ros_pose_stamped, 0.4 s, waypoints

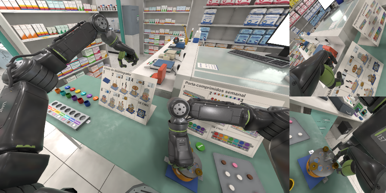R 251 -91 116, 0 0 -100, -96 -27 0, 2, tips 1 36 124, 30 59 125, 7 45 69, -10 42 61, -22 41 56. L 603 201 321, 0 -1 -100, -64 77 0, 16, tips 17 -25 107, 17 -69 108, 7 -44 74, -10 -41 66, -21 -39 60. Base. Camera 107 17 553, 74 14 -66, 19 -98 0
right_pose: {position: {x: 0.2515, y: -0.0913, z: 0.1161}, orientation: {x: -0.795, y: 0.606, z: -0.001, w: 0.002}}
right_gripper: {position: 0.0015}
right_thumb: {thumb_x: 0.0005, thumb_y: 0.0355, thumb_z: 0.1242}
right_index: {index_x: 0.0297, index_y: 0.0589, index_z: 0.1250}
right_middle: {middle_x: 0.0067, middle_y: 0.0452, middle_z: 0.0687}
right_ring: {ring_x: -0.0098, ring_y: 0.0422, ring_z: 0.0614}
right_little: {little_x: -0.0217, little_y: 0.0409, little_z: 0.0560}
left_pose: {position: {x: 0.6035, y: 0.2011, z: 0.3205}, orientation: {x: 0.342, y: -0.940, z: 0.002, w: 0.002}}
left_gripper: {position: 0.0162}
left_thumb: {thumb_x: 0.0171, thumb_y: -0.0249, thumb_z: 0.1067}
left_index: {index_x: 0.0171, index_y: -0.0687, index_z: 0.1081}
left_middle: {middle_x: 0.0066, middle_y: -0.0435, middle_z: 0.0737}
left_ring: {ring_x: -0.0102, ring_y: -0.0406, ring_z: 0.0661}
left_little: {little_x: -0.0212, little_y: -0.0393, little_z: 0.0596}
base: {forward: 0.0000, left: 0.0000, turn_left: 0.000}

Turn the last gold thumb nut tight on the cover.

right_pose: {position: {x: 0.2511, y: -0.0909, z: 0.1158}, orientation: {x: -0.793, y: 0.609, z: 0.001, w: 0.000}}
right_gripper: {position: 0.0000}
right_thumb: {thumb_x: 0.0112, thumb_y: 0.0422, thumb_z: 0.1235}
right_index: {index_x: 0.0236, index_y: 0.0515, index_z: 0.1229}
right_middle: {middle_x: 0.0067, middle_y: 0.0451, middle_z: 0.0684}
right_ring: {ring_x: -0.0099, ring_y: 0.0422, ring_z: 0.0615}
right_little: {little_x: -0.0211, little_y: 0.0408, little_z: 0.0547}
left_pose: {position: {x: 0.6036, y: 0.2007, z: 0.3210}, orientation: {x: 0.339, y: -0.941, z: 0.002, w: 0.001}}
left_gripper: {position: 0.0164}
left_thumb: {thumb_x: 0.0164, thumb_y: -0.0248, thumb_z: 0.1069}
left_index: {index_x: 0.0170, index_y: -0.0679, index_z: 0.1081}
left_middle: {middle_x: 0.0066, middle_y: -0.0438, middle_z: 0.0732}
left_ring: {ring_x: -0.0103, ring_y: -0.0402, ring_z: 0.0657}
left_little: {little_x: -0.0208, little_y: -0.0394, little_z: 0.0597}
base: {forward: -0.0001, left: 0.0003, turn_left: 0.000}
